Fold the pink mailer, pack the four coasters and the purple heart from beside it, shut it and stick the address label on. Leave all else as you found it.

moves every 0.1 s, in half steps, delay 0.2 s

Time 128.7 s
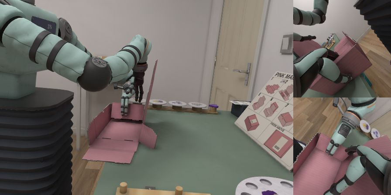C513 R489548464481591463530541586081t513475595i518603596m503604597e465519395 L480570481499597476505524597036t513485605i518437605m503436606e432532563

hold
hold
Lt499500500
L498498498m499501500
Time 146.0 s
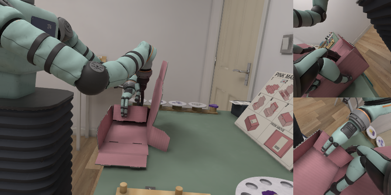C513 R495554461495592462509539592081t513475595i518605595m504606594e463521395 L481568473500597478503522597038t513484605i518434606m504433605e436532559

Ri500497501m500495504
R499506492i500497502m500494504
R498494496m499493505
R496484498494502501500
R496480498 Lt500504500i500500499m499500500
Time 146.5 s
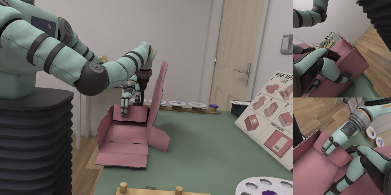C513 R495554461495592462509538592081t513475595i518604595m504606595e463521395 L481569473500597478503522597038t513484605i518433606m504433605e436532559

R496482496i500501500 Li500499500
R496492496m500500499
R498500498i500501499m501503498
R498506498m501504497
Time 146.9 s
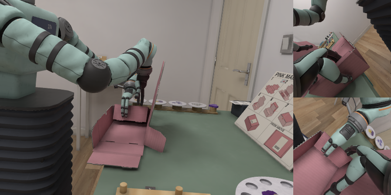C513 R494551461495591460510540591081t513475595i518602596m503600599e464519395 L481568473500597478503522597041t512487605i518433605m503433605e436532559

R498510498
R498510496m500502499
R497512494
R497516492 Lm501500500
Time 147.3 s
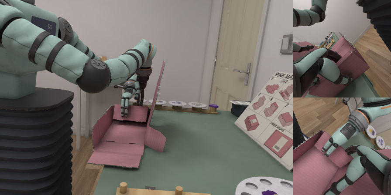C513 R494552461495591460510540591081t513475595i518603595m504602596e464520395 L481568473500597478503522597043t512488605i518433606m503433605e436532559

R499520492m500502501
Rm500502501
R499518494m500503502
hold
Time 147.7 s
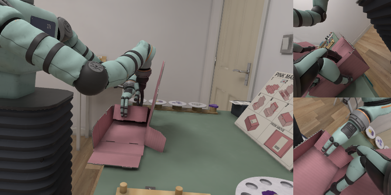C513 R494553461495593463510537592081t513475595i518603595m504602595e463522393 L481568473500597478503522597043t512488605i518432606m504433605e436532559

hold
Rm499503502
R497514494m499503503
R498504498 Lm499500500
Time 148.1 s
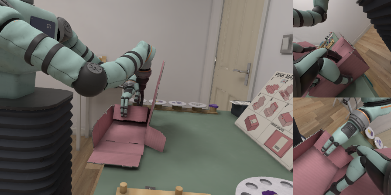C513 R494553461496593464510536593081t513475595i518603595m504603595e463522393 L481568473500597478503522597043t512488605i518433606m504433605e436532559

R500492500
R500480500m499502502
R496468496492502501500 Li500501499m500501499
R483460472494516497500m500499499
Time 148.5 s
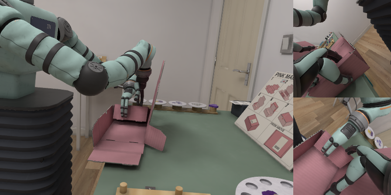C513 R495552461495592462510538592081t513475595i518603595m503605598e464520394 L481569473500597478503522597043t512488605i518432606m503432605e436532559

R468460447493530491500m501498498e502484441
R455476438493542487500e495490434
R450494445492550485500 Lt500500499
R451502453493554487500 Li500500501m500501501
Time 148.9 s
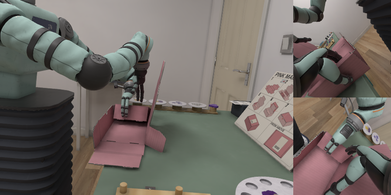C513 R490545453493591459526541587081t513475595i518603595m503604597e465516383 L481568473500597478503522597043t512489605i518433605m503433605e436532559

R452506461493556489500
R452508469493556493500 Lt501499500
R453512477495556494500e507472487
R456516486496558498500e508476497
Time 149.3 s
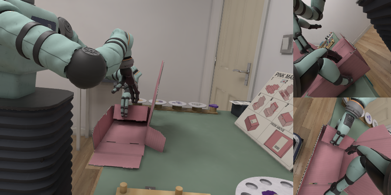C513 R479546444486590459563541566081t513475595i518603595m504604596e465510373 L481568473500597478503522597044t512489604i518433605m503433605e436532559

R463524492498556500500e509482505
R474548499500550500500e501510510
R484566504500540500500e493534513 Lt500499500m501500500
R490544503500522502500
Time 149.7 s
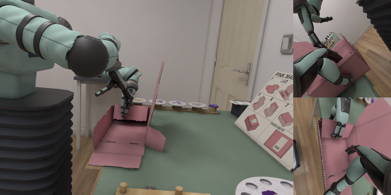C513 R471551441471589466585540533081t513475595i518603595m504604596e466507374 L481569473500597478503522597043t513489604i518433606m503433605e436532559

R494514501
hold
Lm499500500
R500502500
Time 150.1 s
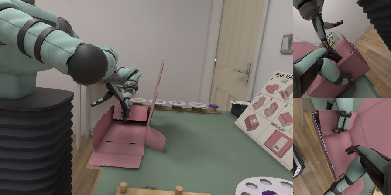C513 R469560442466589470589541521081t513475595i518603595m504604596e465511375 L481568473500597478503522597043t513489604i518433606m504433605e436532559

R502524502
R502544504
R502546504
R500540500
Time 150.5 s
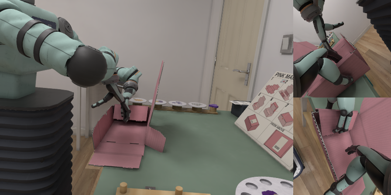C513 R470564442466589470589541521081t513475595i518603595m504604596e464515376 L481568473500597478503522597044t513489604i518433606m503433605e436532559

R500532498 Lt499499501
R498522498 Lm500500499
R493516489500500500500i501501500e485520492 L495498492
R492514481m500499501 L495498486
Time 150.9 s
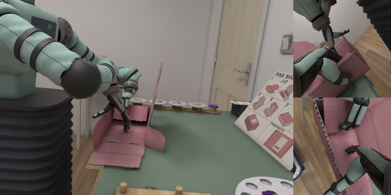C513 R470571443468590471589539522081t513475595i516602595m503604596e461520376 L481568473500597478503522597044t512489605i518433606m503433605e436532559

R491512475t500506504i501496503m500496502 L494498483t501498500m500500501
R491512473497500506500t500514507i500490505m500492503 L494498483
R493512475497486508500t501518508i499486506m500490503 L497498486t502496499
R497512476495472509500t500512505i499488506m500494503
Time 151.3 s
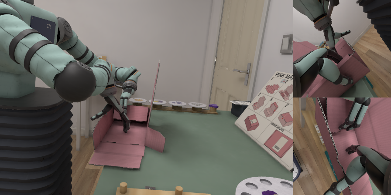C513 R469572440470591471590536523081t513480598i519605594m504603596e459521372 L480568471500597478503522597046t511491605i518433606m503432605e437533558

R500512478495466509500t500503501i500491505m500499501 Lt502496499
R502512478495466509500t499495498i501495503m500502500 Lt502496499
R502512478497468508500t499493497 Lm500500499
R502512478497472508500t499496498i502494504m500502501 Lt502496499i500500499
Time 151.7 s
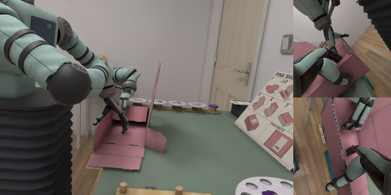C513 R470572437478591464582537543081t514487601i515604594m504596599e457522367 L480569470500597478503522597045t512490604i518433606m503432606e437533558

R502510482495478507500 Lt502495500
R501510486495484507500t499499499
R499510488497490508500t499498499i503495504
Rt499498499i503495503m499503500 Lt501495500
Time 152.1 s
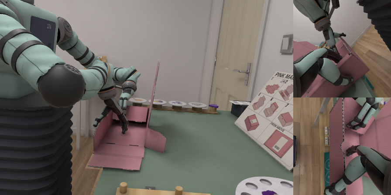C513 R472572434484591461574537556081t514482599i515604595m504596599e455522364 L480569470500597478503522597044t513489604i518433605m503432605e437533558

R497512492495500507500t499498499
R497512492i503496502
Lt500495500
hold
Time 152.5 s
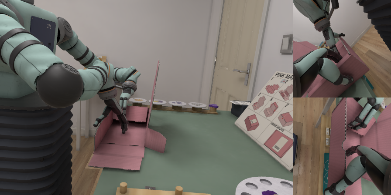C513 R472572434485591460572537558081t514479597i515604595m504596599e455522363 L480568470500597478503522597044t513489604i518433605m503432605e437533558

R495512494497508506500
R494512499497516506500m499504500
R494510499495516509500
R494510499495514509500
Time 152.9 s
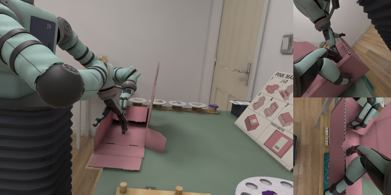C513 R471572435483591462576537553081t513479597i515604595m504597599e455522364 L480568470500597478503522597044t513489604i518433605m503432605e437533558

R496512496495510507500t500499500
hold
hold
hold
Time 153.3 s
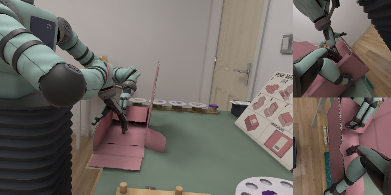C513 R471572435481591463579537549081t513478597i516604595m504597599e456522365 L480568470500597478503522597044t513489604i518433605m503432605e437533558

R499512490495492509500
R501512488495486509500
R501512488495486507500
R501512488495488507500 Lt500495500
R501510488495492509500
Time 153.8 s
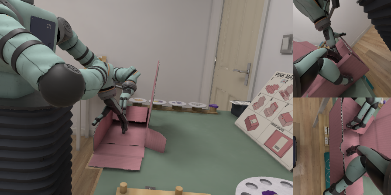C513 R471572435483591462575537555081t514478597i515604595m503596599e455522364 L480568470500597478503522597044t513489604i518433605m503432605e437533558

hold
Li500500501
R497512492497500506500
Lm500501501
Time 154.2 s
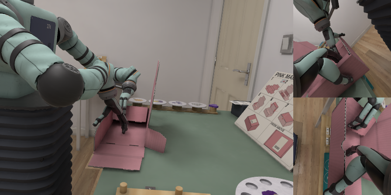C513 R472572434485591460572538558081t514478597i515604595m504596599e455522363 L480568470500597478503522597044t513488605i518432605m503432605e437533558

hold
Lm500501500
L500498498t500497500i500503500
L504498502502502500500t500499500i500505500
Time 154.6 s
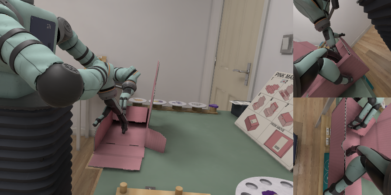C513 R472572434485591461572537558081t514478597i515604595m504596599e455522363 L480568470500597478503522597043t513488605i518432606m503432606e437533558

L508500503506504499500i500505500
L506502503512504501500t500492499i500504499m500502500
L502504502516502500500t501482497i499510498m500506499
L502502500520500498500t501490499i499505499m500503500
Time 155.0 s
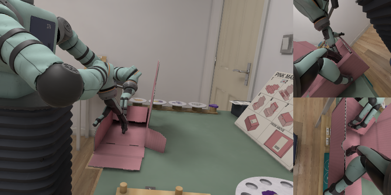C513 R472572434485591461572537558081t514478597i515604595m504596599e455522363 L481569471499598482505518598040t513486605i518435606m503433605e439531557

L502500500520500498500t500490498i500507499m500505499
L500500498516500500500t500490498i500506499m500505500
L500498498512500499500t500489498i500507499
L500496500510500499500t500489498i500507499m500504500
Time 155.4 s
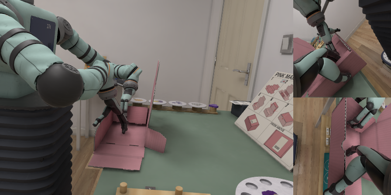C513 R472572434485591461572537558081t514478597i515604595m504596599e455522363 L481570472500600496505504600026t513478604i518442604m503439604e443528556

L500498500508500499500t500487497i500507499m500504499
L500496502500500500500t500486496i500508498m500505499
L500494502490500501500t500486496i500508498m500505499
L500496502486500501500t500486495i499508498m500505499
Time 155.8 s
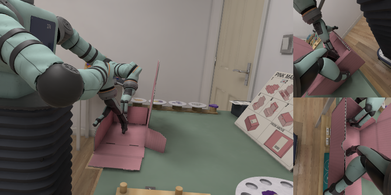C513 R472572434485591461572537558081t514478597i515604595m504596599e455522363 L481570473500600500505500600015t513473603i518447604m503444604e444527556

L500496502484500502500t501485495i499507498m500504499
L500494502484500502500t501485494i499507498m500504499
L500494500484500502500t501484494i500507498m500503500
L500494502482500500500t501484494i500509497m500504500
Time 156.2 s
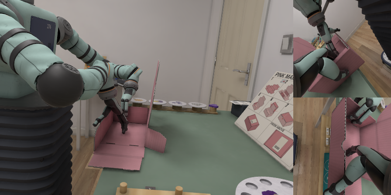C513 R472572434485591461572537558081t514478597i515604595m504596599e455522363 L481570474499599487505513599006t513468602i517451604m503450603e440529558

L500492502478500500500t501483493i500511496m501504499
L500494502476500501500t502482492i500513495m501506498
L500494500478500500500t502480491i499515494m501507497
L500492500488500501500t502479491m500508497
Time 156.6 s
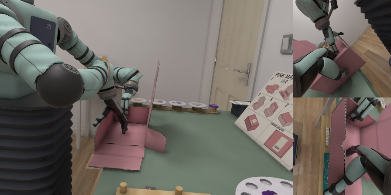C513 R472572434485591461572537558081t514478597i515604595m504596599e455522363 L481570475499596473505527596005t513468603i518451604m504450604e435533560

Lt502478490i499516493m500508496
Lt502477489i500517492m500509496
Lt503476488i500518492m500510495
Lt502475487
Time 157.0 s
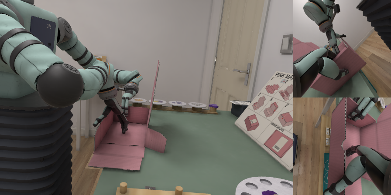C513 R472572434485591461572537558081t514478597i515604595m504596599e455522363 L481569475499595468505532595004t513468603i521452605m504451604e433534560

Lt502474487m500510495
Lt504473486i501519490
L500494498502500500500t505472485i503520490m501511494
L500494496514500499500
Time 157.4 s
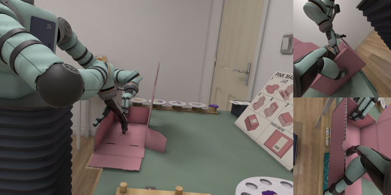C513 R472572434485591461572537558081t514478597i515604595m504596599e455522363 L481569475498595469505531595004t512468603i516452605m502451604e433534560

L497494494528500499500
L497496492536500498500
L499496492536500498500
L499498494536500498500
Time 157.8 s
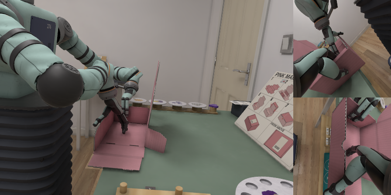C513 R472572434485591461572537558081t514478597i515604595m504596599e455522363 L481569474499599486505514599004t512468603i516452604m502452604e440529559

L499498494536500496500
L499498494532500497500
L500500496528500499500
L500500500516500498500t505470483i501518491
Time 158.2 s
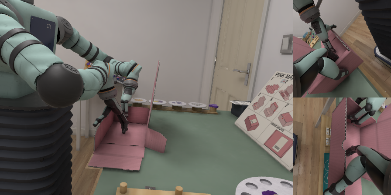C513 R472572434485591461572537558081t514478597i515604595m504597599e455522363 L481569474501599512505488599004t512469604i516453604m502452603e449523555

L500500502506500499500
hold
hold
Lt503475489i501513495m502508497
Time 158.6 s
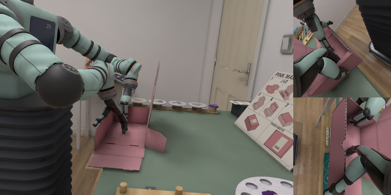C513 R472572434485591461572537558081t514478597i515604595m504597599e455522363 L481569474502598520505480598004t512469604i516453604m502452603e452521553

L500500502498498500500t501483493i501508498m502506498
L502502504488500501500t501487496i501505499m501504499
L503506506476500503500t500490497i500502500m500503499
L505508506470500503500t499492498i500501500m500501500
L507510505470500503500t499494498
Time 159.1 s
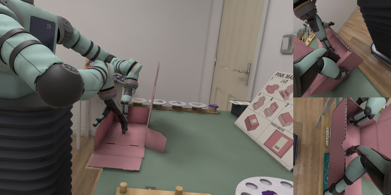C513 R472572434485591461572537558081t514478597i515604595m504597599e455522363 L482570474501599510505490599005t513470604i518452605m504453603e448523555

L509512505470500501500t499496498i500501499m500501500e461536510
L509510505470500501500t499497499m500501500
L509510505470500501500
L509508505472500501500t500498500m500501500
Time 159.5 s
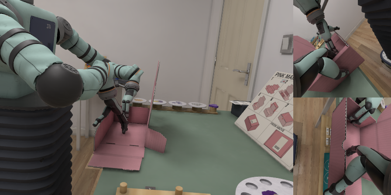C513 R472572434485591461572537558081t514478597i515604595m503597599e455522363 L483572474499599485506515599006t512469604i518451605m504450604e441529558

L506504503482498500500
hold
Lt500499499i499502499
L502500500i499502500
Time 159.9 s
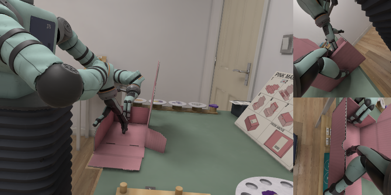C513 R472572434485591461572537558081t514478597i515604595m503597599e455522363 L484572475499597475505525597007t512469604i519450605m504450605e436533558

L502500500498500500500t501496499i499504499m500503499
Lt502485495i499511496m500507497
L500502500t503474488i499519492m500510495
Lt504470484i499521490m500512494
L502502500i500521490m501512494
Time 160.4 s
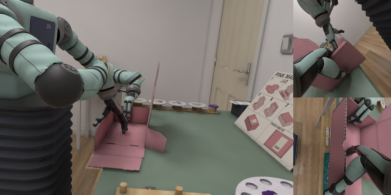C513 R472572434485591461572537558081t514478597i515604595m503597599e455522363 L484573475499597475505526597004t512468604i515452605m503451604e436533558

hold
L502502500
Lm500512493
hold
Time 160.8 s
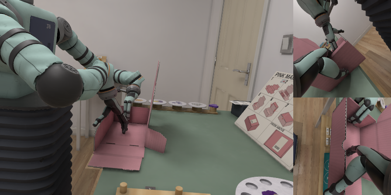C513 R472572434485591461572537558081t514478597i515604595m503597599e455522363 L484573475499597475505525597004t513467604i515452605m505451604e436533558

Lt503474487i500518492
L500504500t502481491i500513494m499509495
L500506502t501486494i501510496m498508496
L502510502t501490497i502508498m499507497
L502514502t500493498i501506499m499506498
L500516502t500495498i500504499m500504498
L500518502t500495499m500504499
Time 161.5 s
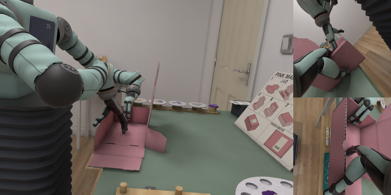C513 R472572434485591461572537558081t514478597i515605595m503597599e455522363 L484573475499597474505526597005t513468604i518451605m503451604e436533558

L500518502t500496499i499503499m501503499
L500514502
L500510504m500502499
Lt501496499
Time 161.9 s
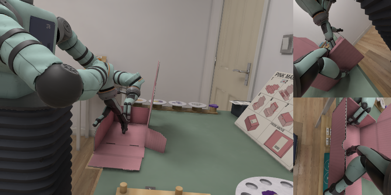C513 R472572434485591461572537559081t514478597i515605595m504597599e455522363 L484575474499597475505525597007t512470604i518451605m504451604e436534557

Lm500501500
Li500502499
L500508504
L500512504
L500514504
L500516504i500502500
L500520504i500503500m500501500
